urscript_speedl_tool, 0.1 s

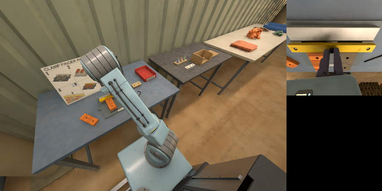R -243 568 523, 0 100 0, 69 0 72, 12. Base. Camera 635, 0 76 66, 100 0 0

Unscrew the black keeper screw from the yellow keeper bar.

speedl(in_tool([0.004, -0.006, 0.000, 0.05, -0.04, -2.13]), a=5)
rq_move(255)
set_base([0.000, 0.000, 0.00])
